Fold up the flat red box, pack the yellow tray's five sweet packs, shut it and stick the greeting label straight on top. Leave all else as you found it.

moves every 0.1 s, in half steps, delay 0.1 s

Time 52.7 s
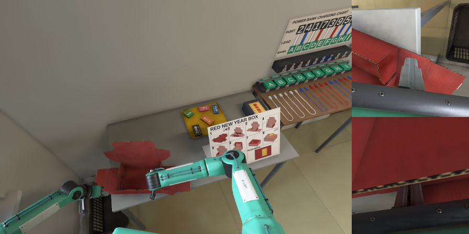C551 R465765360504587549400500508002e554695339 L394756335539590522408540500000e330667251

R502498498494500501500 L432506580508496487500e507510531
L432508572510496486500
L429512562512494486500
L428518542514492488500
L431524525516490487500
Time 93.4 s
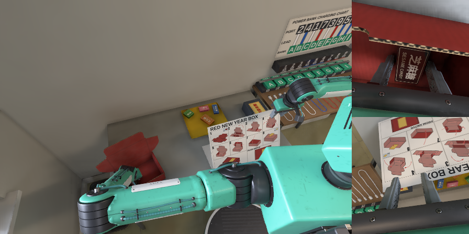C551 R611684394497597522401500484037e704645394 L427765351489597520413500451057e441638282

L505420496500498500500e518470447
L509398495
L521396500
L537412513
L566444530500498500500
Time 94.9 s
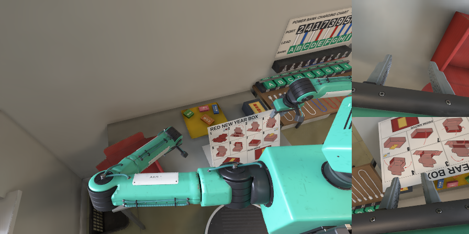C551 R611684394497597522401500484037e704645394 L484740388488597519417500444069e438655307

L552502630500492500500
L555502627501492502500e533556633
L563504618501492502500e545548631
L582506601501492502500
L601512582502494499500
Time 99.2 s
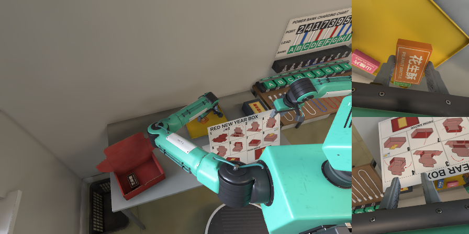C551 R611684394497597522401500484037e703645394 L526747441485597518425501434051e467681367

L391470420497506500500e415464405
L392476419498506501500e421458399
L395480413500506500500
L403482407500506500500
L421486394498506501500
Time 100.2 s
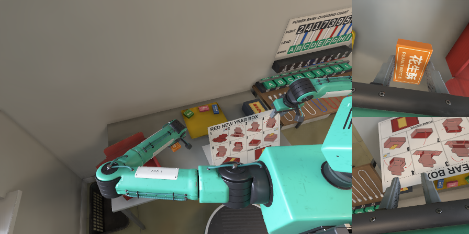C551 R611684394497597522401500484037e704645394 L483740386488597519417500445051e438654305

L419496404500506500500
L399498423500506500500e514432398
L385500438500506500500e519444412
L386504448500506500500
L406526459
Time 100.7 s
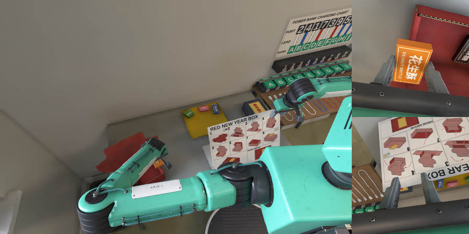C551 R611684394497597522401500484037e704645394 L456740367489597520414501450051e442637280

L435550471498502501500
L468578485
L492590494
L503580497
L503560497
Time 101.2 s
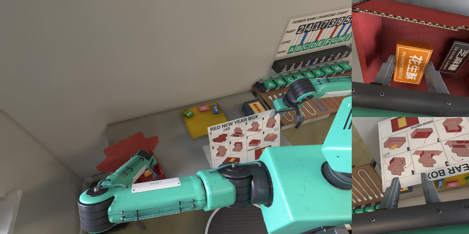C551 R611684394497597522401500484037e704645394 L447760363489598519413500450051e440641287

L503536497
L503520497501502502510
hold
L502498499500500500500
hold
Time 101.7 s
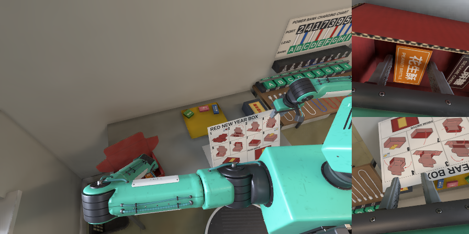C551 R611684394497597522401500484037e704645394 L447765363489597519413500451061e439643290

hold
hold
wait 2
L503476497
L505450496
L505416493e512468450
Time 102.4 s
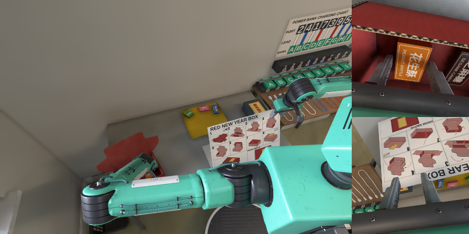C551 R611684394497597522401500484037e704645394 L448761363489597519413500451061e440641287

L509394495e517462440
L525396505502498499500e515468450
L547418515e507488478
L580454534500496500500e492516515
L606484548500496500503e482542558
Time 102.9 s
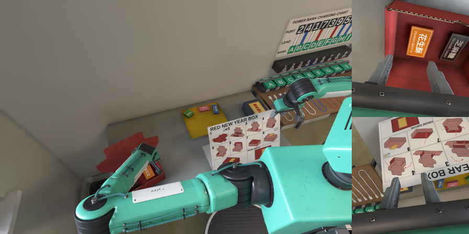C551 R611684394497597522401500484037e704645394 L457739366489597520414500449061e442636279

L616500561500494500500e477562586
L613504569500494500506
L596504589500494500500
L576502609500494500504
L562502626500492500500
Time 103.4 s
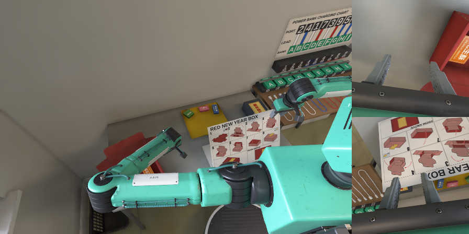C551 R611684394497597522401500484037e704645394 L483740387487597518417500445071e438655306

L555502633500492500500
L551502635501492502500e535564634
L553504634503492500500e546552632
L559508632503492500500e556548629
L562514629501492502503e566546625
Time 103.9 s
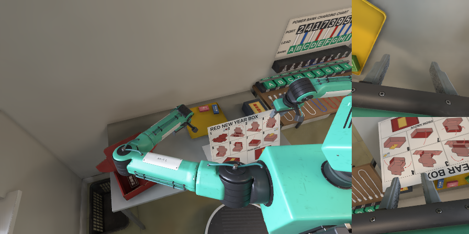C551 R611684394497597522401500484037e704645394 L498742423486598517421500438071e448671342

L563520628501492502500e578540623
L564522625501492502500
L560526618503494500500
L554528604503494500500
L539526575
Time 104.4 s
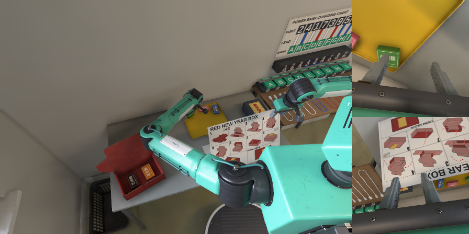C551 R611684394497597522401500484037e703645394 L514748455485598516426500433074e470681370

L524520546503498500500
L507510520503498500500
L501502504
hold
hold
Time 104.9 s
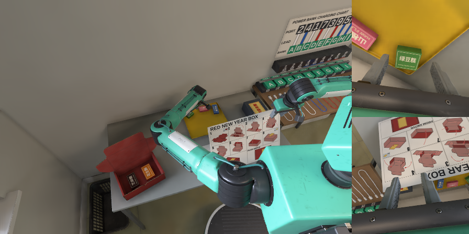C551 R611684394497597522401500484037e703645394 L517751462485598516427500432074e476683375

hold
hold
hold
L499498498
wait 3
L497508505
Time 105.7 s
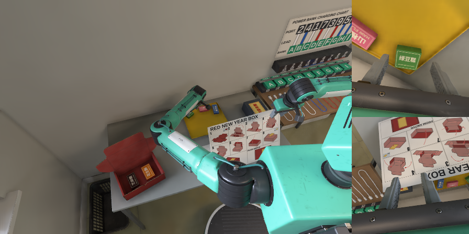C551 R611684394497597522401500484037e703645394 L517751462485597516427500432074e476683374

L491518514
L486530523
L481536527
L486536520e526510517
L491530511
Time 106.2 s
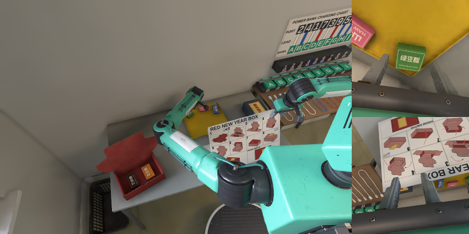C551 R611684394497597522401500484037e703645394 L513759467485598516427500432074e480686377

L498522504
L502516499
hold
L500500497
L502498499
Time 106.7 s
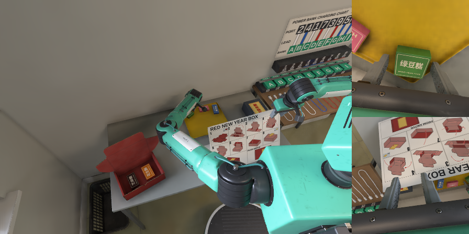C551 R611684394497597522401500484037e703645394 L513764469485598516427500432074e482687377

L502498499500500500472
hold
hold
hold
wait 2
L500498497501500502490
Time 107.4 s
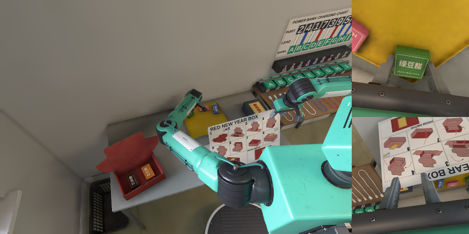C551 R611684394497597522401500484037e703645394 L513764469485598516427500432054e482687377

L500496497
L500482497
L500466494
L496444480500502500500
L489432460
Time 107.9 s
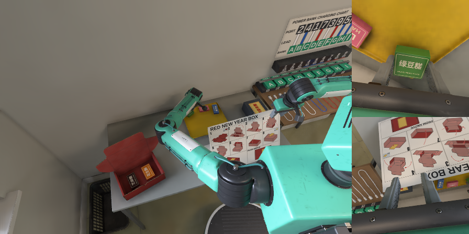C551 R611684394497597522401500484037e703645394 L512758467485597517427500432054e478685376

L475432426499504498500
L465444395499506498500e416466430
L457456378499506498500
L457464371497506500500
L457472368497508500500
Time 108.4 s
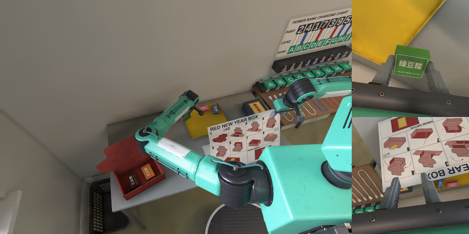C551 R611684394497597522401500484037e703645394 L503744441486597518423501436054e457676356

L457476368498508501500
L455482366500508500500
L455488366499508498500
L456492364497506500500
L456494364497506500500
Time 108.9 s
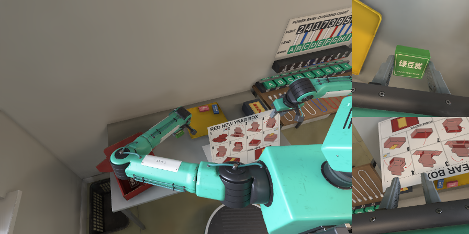C551 R611684394497597522401500484037e704645394 L490740407487597519419500441054e441665325

L457494365499508498500
L452496369499508498500
L437496382498506501500
L418496399498506501500e508424387
L396496420500506500500e517432398
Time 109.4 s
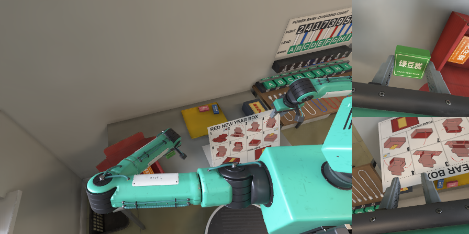C551 R611684394497597522401500484037e704645394 L474740375488597519415500447054e439645292

L384498437500506500500e520442414
L387510447e518456445
L404524456498504501500e511472467
L438550472
L471572485
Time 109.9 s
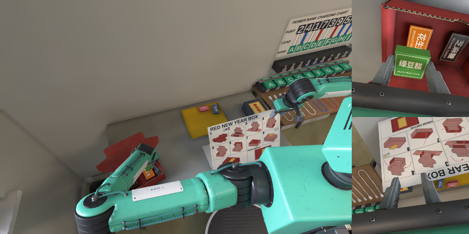C551 R611684394497597522401500484037e704645394 L448745363489598519413500450054e442635279

L492576494
L500560497
L503538497
L503520497500502500510
hold
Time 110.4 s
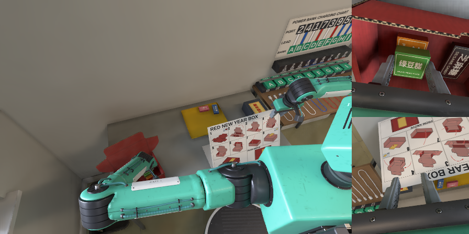C551 R611684394497597522401500484037e704645394 L447760363489598519413500451055e440640287

L503498497
hold
hold
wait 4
L503476497
L505452496
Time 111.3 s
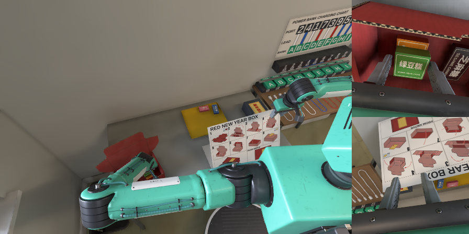C551 R611684394497597522401500484037e704645394 L447759362489598519413500451064e440640286

L509420495
L517404498e516470452
L543418513502502499500e509488468
L573448529502504499500
L600478545500506500500
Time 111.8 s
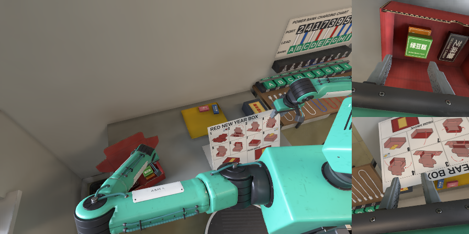C551 R611684394497597522401500484037e704645394 L456739365490597520412500452064e442635278

L616496558500508500508
L614504570500508500500
L602504584500508500510
L581502605500510500500
L564502622500512500508
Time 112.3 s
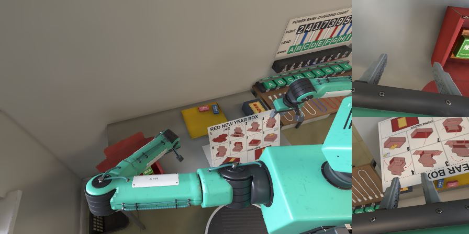C551 R611684394497597522401500484037e704645394 L482740386491598520409500459080e438652303

L553502631500512500500
L551502635503510500500e525566627
L559502632503510500500e536558627
L568504627501510502500e548554628
L580510616501510502500e558550625
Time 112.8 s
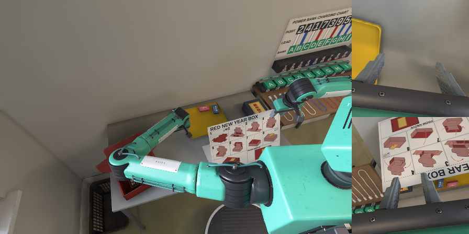C551 R611684394497597522401500484037e704645394 L498741421493598521405500468088e445670336

L590514610501510502500e567546619
L596514607501508502500e577542616
L598516606503508500500e587536612
L598516606503508500500e595530606
L595518603501508502500e601526598
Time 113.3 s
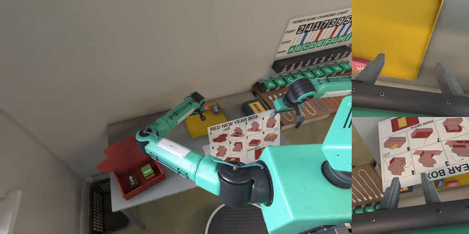C551 R611684394497597522401500484037e703645394 L523746450495598521403500476088e466680367

L587520597501508502500e602522586
L576524585503508500500e597518572
L555522561
L533516538503504500500
L513508518
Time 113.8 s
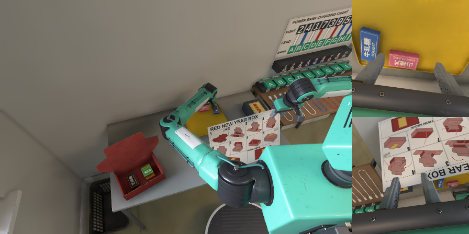C551 R611684394497597522401500484037e703645394 L541751470496598522402500481088e488684383

hold
hold
hold
L501508507
L499520517
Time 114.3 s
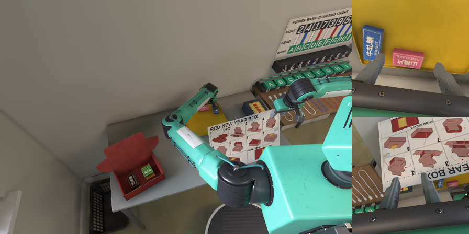C551 R611684394497597522401500484037e703645394 L541753471496597522402500482088e489685383

L498532528
L499536533500498500500
L500536524
L499532514
L498524504
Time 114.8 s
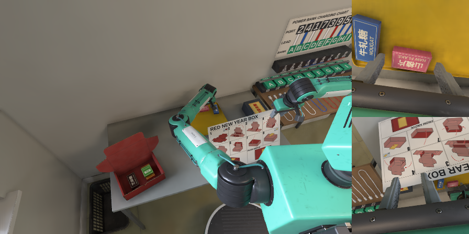C551 R611684394497597522401500484037e703645394 L540762478496598522402500481088e497689386

L500516500
L500508497
hold
hold
L500498497500500500473
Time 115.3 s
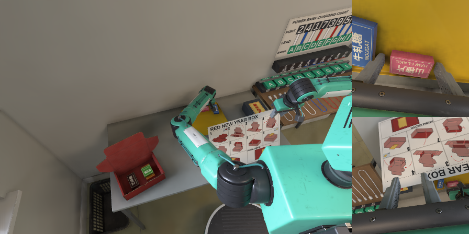C551 R611684394497597522401500484037e703645394 L540765478496597522402500481088e498690386

hold
hold
hold
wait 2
L502482499
L499464496
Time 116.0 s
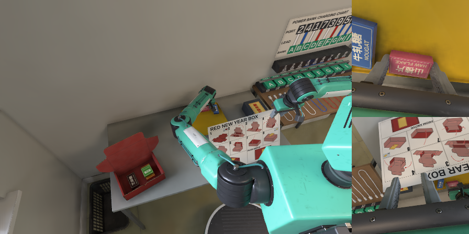C551 R611684394497597522401500484037e703645394 L540765478496597522402500481069e498689386

L487444482e469474495
L473436463500498500500e446470483
L451440434500496500500e418474460
L431450409500494500500e399480439
L421460394499492498500e393482423
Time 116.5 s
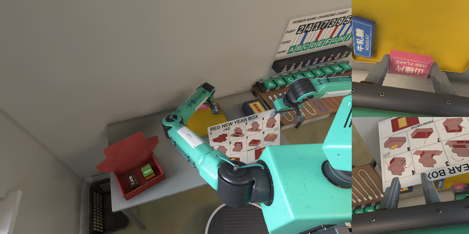C551 R611684394497597522401500484037e703645394 L533751468495597523402500479069e479683377

L419466388499492498500e399478418
L417474386497492500500e407476411
L416478388497492500500e414472405
L416480388498492501500
L416480385500492500500
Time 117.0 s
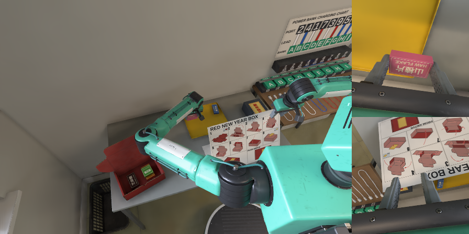C551 R611684394497597522401500484037e704645394 L511744440494597522404500472069e454676352

L422482383500492500500
L426486379497492500500
L438490374497492500500
L447492369500490500500
L453494366500490500500
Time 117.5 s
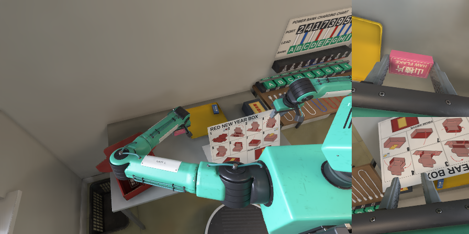C551 R611684394497597522401500484037e704645394 L491740409492597521406500465069e440663321

L453494366499490498500
L447496372499490498500
L435496382498490501500e502426387
L413496403498492501500
L392496422500494500500
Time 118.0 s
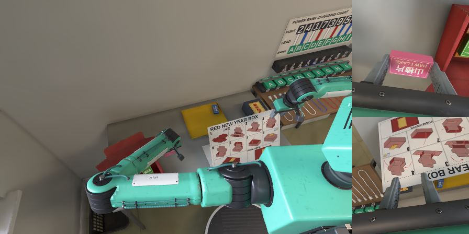C551 R611684394497597522401500484037e704645394 L476740376490597521410500457069e439643290

L379498431500494500500
L375496436500494500500
L375496436498494501500e524458445
L380498438e520470456
L392512446501496502500e512484477
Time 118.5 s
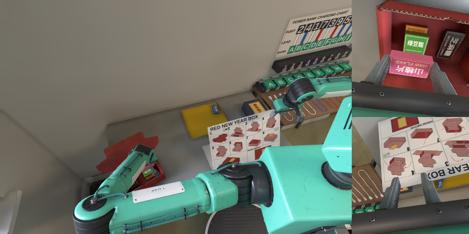C551 R611684394497597522401500484037e704645394 L443740359490598519412500452069e445629272

L412530454501496502500e502496496
L448558471
L478578487
L495578497498500501500
L500562497
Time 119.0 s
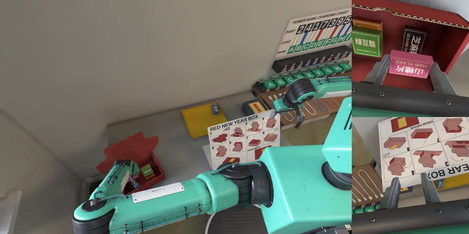C551 R611684394497597522401500484037e704645394 L427754351489597520413500451069e443633277

L503538497
L505520496500500500510
hold
hold
L502496499
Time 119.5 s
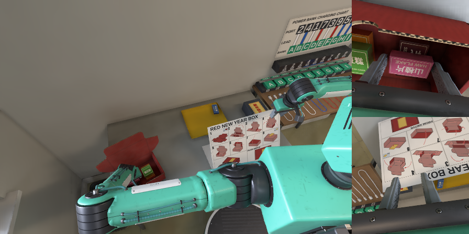C551 R611684394497597522401500484037e704645394 L427762351489598519413500451079e441636281

hold
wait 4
L503478497
L505454496
L506420495e519468455
L513400497e524466445
